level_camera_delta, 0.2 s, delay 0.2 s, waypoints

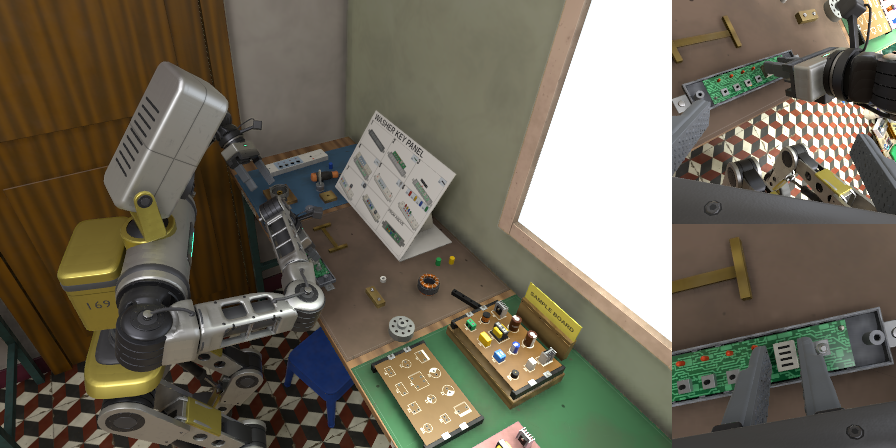R -60 885 931, 43 88 21, 45 -1 -89, 22. L -202 722 1040, 57 65 -50, -26 -43 -87, 110. Base. Camera 932, 0 64 77, 100 0 0

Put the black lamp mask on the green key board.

R500447500500500501500
